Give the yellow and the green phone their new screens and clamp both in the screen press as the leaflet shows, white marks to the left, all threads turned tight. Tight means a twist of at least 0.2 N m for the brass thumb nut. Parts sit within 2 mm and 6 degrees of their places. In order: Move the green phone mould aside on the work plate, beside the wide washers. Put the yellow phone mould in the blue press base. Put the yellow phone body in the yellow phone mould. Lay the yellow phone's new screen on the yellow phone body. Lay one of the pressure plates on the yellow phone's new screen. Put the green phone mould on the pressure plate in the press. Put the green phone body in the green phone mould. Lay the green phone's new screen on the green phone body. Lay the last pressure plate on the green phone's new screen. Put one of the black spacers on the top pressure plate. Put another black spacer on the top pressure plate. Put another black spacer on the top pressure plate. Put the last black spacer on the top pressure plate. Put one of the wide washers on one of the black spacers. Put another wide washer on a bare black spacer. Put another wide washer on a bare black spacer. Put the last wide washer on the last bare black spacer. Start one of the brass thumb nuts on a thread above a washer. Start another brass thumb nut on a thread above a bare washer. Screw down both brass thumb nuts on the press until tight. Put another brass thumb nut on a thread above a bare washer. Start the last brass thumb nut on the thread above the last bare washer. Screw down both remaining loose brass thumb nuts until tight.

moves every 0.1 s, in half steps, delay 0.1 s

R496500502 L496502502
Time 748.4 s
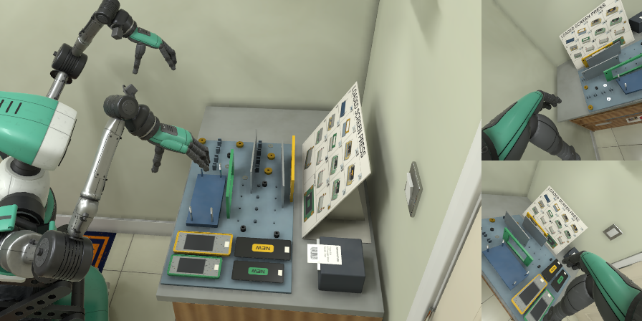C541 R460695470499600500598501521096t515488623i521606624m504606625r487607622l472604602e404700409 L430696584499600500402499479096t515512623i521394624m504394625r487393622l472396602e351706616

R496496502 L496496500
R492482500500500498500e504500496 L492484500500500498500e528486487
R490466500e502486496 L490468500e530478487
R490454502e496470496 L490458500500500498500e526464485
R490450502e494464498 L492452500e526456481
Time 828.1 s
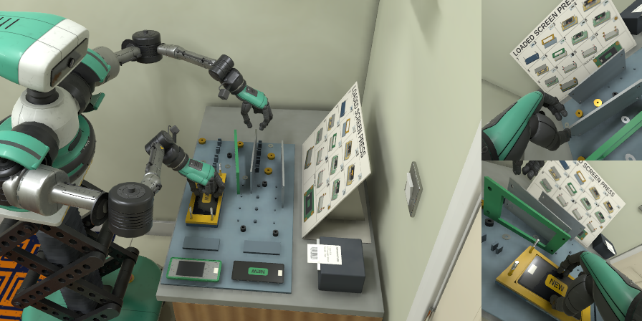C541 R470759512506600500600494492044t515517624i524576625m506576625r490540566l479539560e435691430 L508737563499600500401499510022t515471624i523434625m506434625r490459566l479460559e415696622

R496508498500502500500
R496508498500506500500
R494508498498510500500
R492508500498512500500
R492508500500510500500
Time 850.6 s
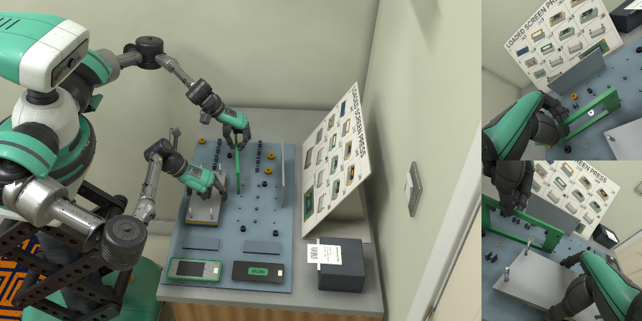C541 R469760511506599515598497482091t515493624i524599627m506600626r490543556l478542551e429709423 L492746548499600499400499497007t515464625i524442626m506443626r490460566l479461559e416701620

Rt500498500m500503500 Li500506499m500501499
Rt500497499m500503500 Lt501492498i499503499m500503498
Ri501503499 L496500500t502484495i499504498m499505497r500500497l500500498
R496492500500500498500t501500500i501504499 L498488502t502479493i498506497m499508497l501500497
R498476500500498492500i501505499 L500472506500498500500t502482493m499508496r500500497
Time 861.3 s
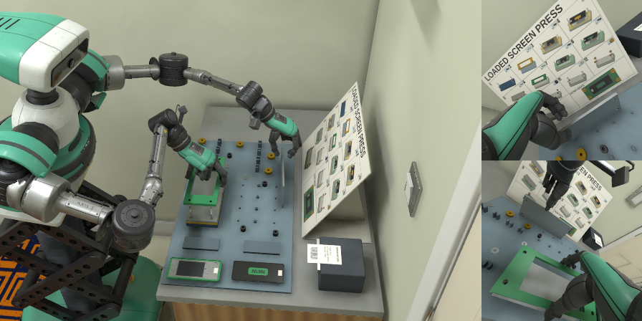C541 R470745511497600500597502475090t515494625i524598626m506600625r490543556l478542551e433708434 L528741533499600500400499506023t515472625i524434626m506434626r490460566l478461560e439702594

hold
R496504498502500500500
R496508498504502498500
R498512496504502498500
R498514498504500498500
R496514498504500498500
R496512498
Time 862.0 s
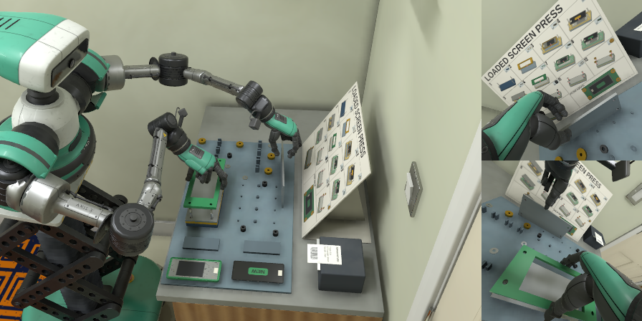C541 R470747511499600503597502475090t515494625i524598626m506600625r490543556l478542551e432709432 L528741533499600500400499506023t515472625i524434626m506434626r490460566l478461560e439702594

R498510500
R498508500
hold
R496502500t500520503m499488501
hold
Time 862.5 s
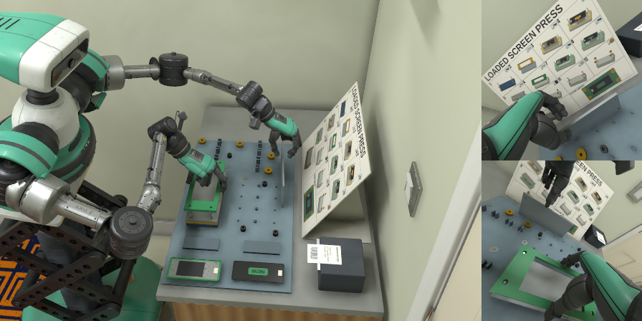C541 R470749511499600504597502475090t515494625i524598626m506600625r490543556l478542551e431710431 L528741533499600500400499506023t515472625i524434626m506434626r490460566l478461560e439702594

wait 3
R498500500
hold
hold
R498508500
R498516500
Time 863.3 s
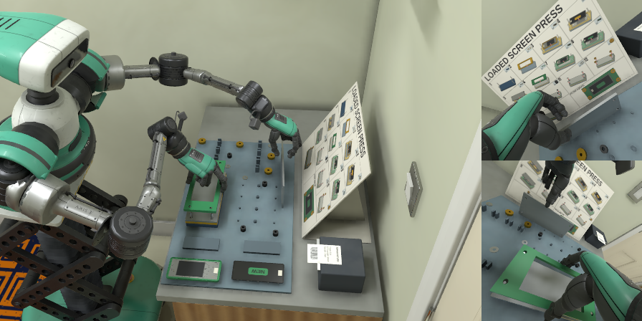C541 R470749511499600504597502475090t515494625i524598626m505600626r490543556l478542551e431710431 L528741533499600500400499506023t515472625i524434626m506434626r490460566l478461560e439702594

R496526500
R496532500
R498534500e498506500
R498528500
R498518500
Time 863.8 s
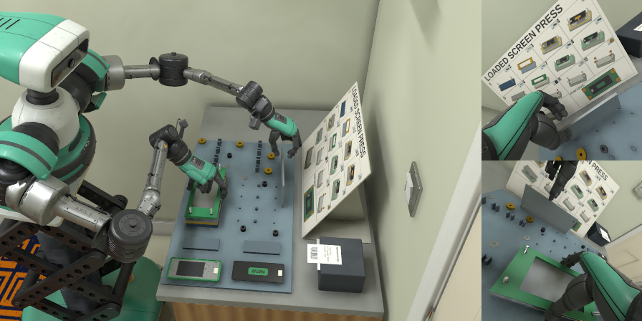C541 R470757511499600504597502475090t515494625i524597626m505600626r490543556l478542551e430713431 L528741533499600500400499506023t515472625i524434626m506434626r490460566l478461560e439702594

R496512500
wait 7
Rt500509502i500495501m500494501
Rt501500500i500499500m500499500
Rt500499500i500501500m500501500
R498498500t500499500i500502500m500502500
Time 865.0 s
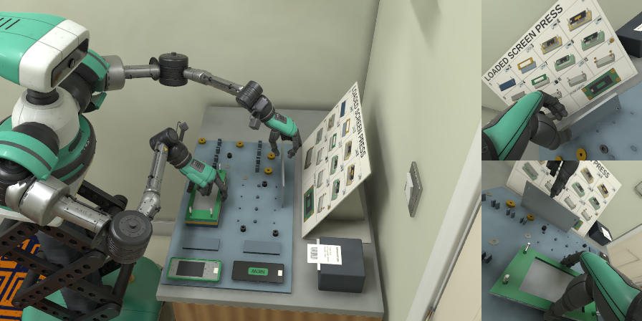C541 R470759511499600504597502475091t515493625i524598626m506600626r490543556l478542551e430713431 L528741533499600500400499506023t515472625i524434626m506434626r490460566l478461560e439702594

R498486498500502500500t500499500i500502500m500502500
R498470494500508500500m500502500
R495448474500524500500t500499500i500502500m500502500r500499502l500499501
R493434452498542500500t500498499i500503499m500502499r500500504l500500503e510468494
R490438426498554500500i500504499r500499504l500499503e509444476
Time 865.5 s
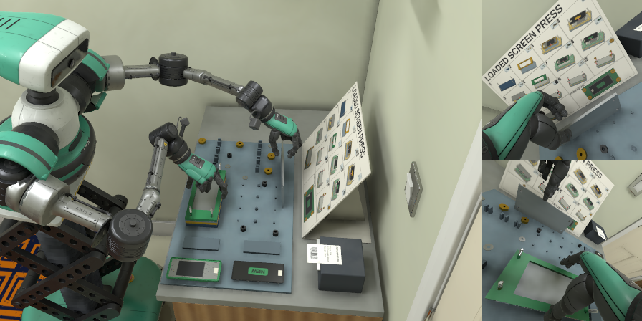C541 R470752509499600504594502467096t515491624i524600626m506603626r490543556l478542551e431712431 L528741533499600499400499506023t515472625i524434626m506434626r490460566l478461560e439702594

R491452406498560500500t500499500r500498506l501498506e503436458
R489468392498562502500t500499500i500503499m501501500r500498505e497426446
R489480386498562502500r500499504l500500503e488420440
R489492384498562502500l500500502e480428441
R489504386498562502500r500500502e475446445
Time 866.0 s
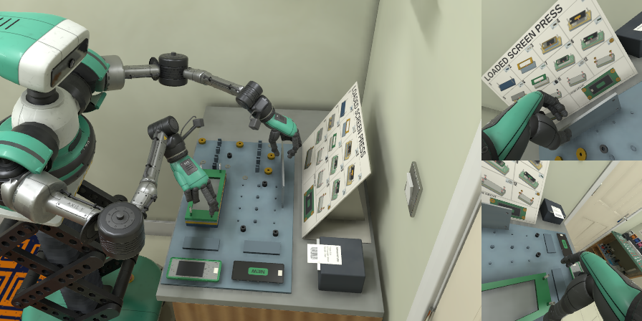C541 R468741484501600503565502424096t515489623i524604625m506605625r490540564l479540558e430695419 L528741533498600500400499506023t515472625i524434626m506434626r490460566l478461560e439702594

R489518388498562502500e473468453
R491528390498562502500e471478457
R491548398498560502500e477480469
R492562414498556502500e485482480
R492562442498544502500e500492500
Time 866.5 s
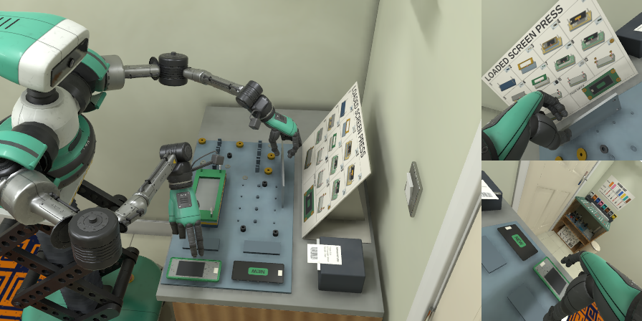C541 R466747455501600502515501401096t515489623i524604625m507605625r490540566l478539559e422685405 L528741533499600499400499506023t515472625i524434626m506434626r490460566l478461560e439702594

R495552468500530502500e508498512
R496532486500516500500e510502514
hold
hold
hold
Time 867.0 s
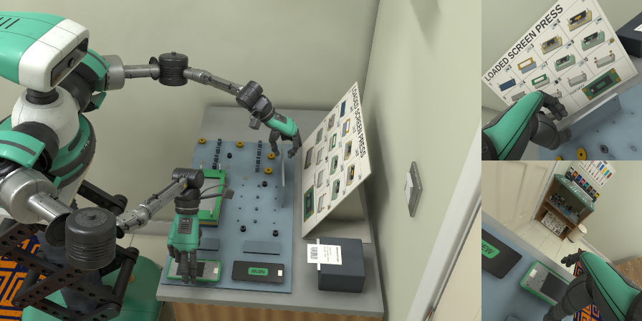C541 R465757447500600501490501400096t515489623i524605625m507605625r490540566l478539559e421683404 L528741533499600500400499506023t515472625i524434626m506434626r490460566l478461560e439702594

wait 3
Rt500505501i500493501m500494500
Rt500511501i500488501m500489500
Rt500512501i500488500m500488500
Rt500505501i500499500m500499500
Rt500507501i500499500m500497500r500500499
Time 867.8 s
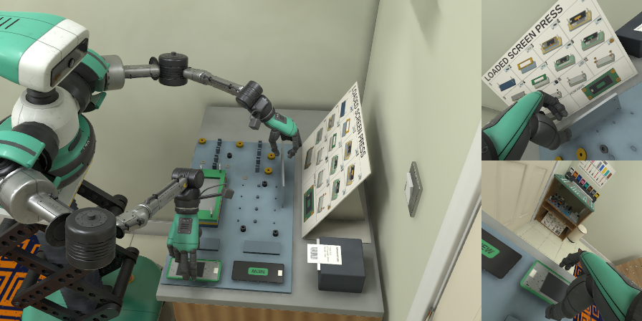C541 R465757447500600501490501400078t515500625i524592626m506594625r490540566l478539559e421683404 L528741533499600500400499506023t515472625i524434626m506434626r490460566l478461560e439702594

R498502500t500501500i500498500r499500500
R498506500i500497500m500495500
R498512500t500500499i500497500m500496500r500500501
R496520500t500502499
R496524500t500501500i500500499
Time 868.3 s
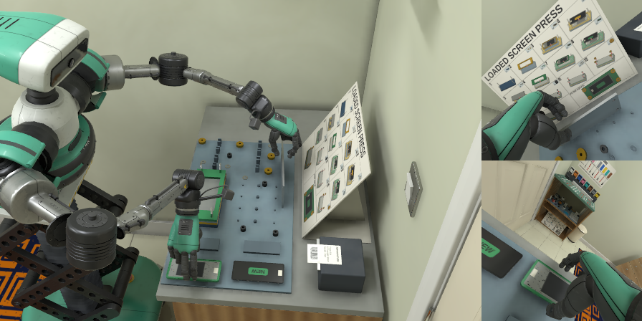C541 R465759447500600501490501400074t515502625i524590626m506591625r490540566l478539559e421683405 L528741533499600500400499506023t515472625i524434626m506434626r490460566l478461560e439702594

R498526500t500510501i500495500m500494500r500500498l501500499
R498524500t500501500i500500499m500499500r500500499l501500500
R496518500i500501500m500501500
R496512500t500496499i500502500r500500501
hold
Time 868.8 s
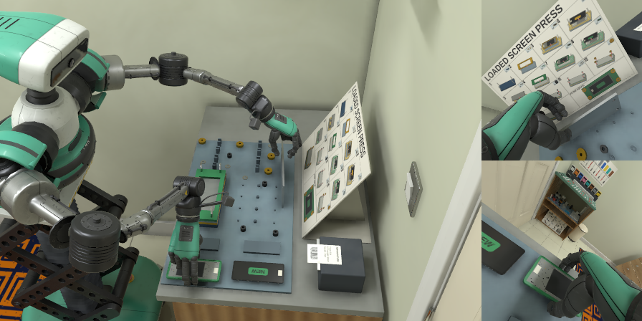C541 R465765447500600501490501400069t515505625i524589625m506589625r490540565l479539559e422686405 L528741533499600500400499506023t515472625i524434626m506434626r490460566l478461560e439702594

hold
hold
Rt500506500i500495500m500495500
hold
R498502500t500506500i500495500m500495500
Rt500501500i500499500m500499500
